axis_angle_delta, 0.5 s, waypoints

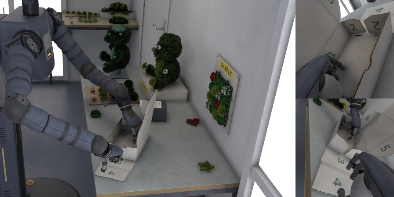R 443 -369 47, 5 11 -99, 42 90 12, 31, tips 16 15 109, 16 78 109, 6 44 73, -10 40 66, -21 39 59. L 513 -93 16, 0 0 -100, -65 76 -1, 49, tips 15 -2 124, 14 -89 125, 6 -44 72, -10 -40 65, -21 -40 58. Base. Camera 544 -1702 1038, 2 89 -45, 100 1 7

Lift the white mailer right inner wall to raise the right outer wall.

right position: 0.5 -1.0 -1.9; rotation: 0.00 0.00 1.00 7.5; gripper: 3.0; thumb: 0.0 0.1 -0.1; index: 0.0 -0.1 -0.3; middle: 0.0 0.0 0.0; ring: 0.0 0.1 0.0; little: 0.0 0.0 0.0
left position: -0.2 0.5 -2.0; rotation: 0.74 0.67 0.06 1.5; gripper: 4.7; thumb: 0.0 -0.2 0.0; index: 0.1 0.0 0.1; middle: 0.0 0.0 0.0; ring: 0.0 0.0 -0.1; little: 0.1 0.0 -0.1
base: 0.0 0.0 0.0
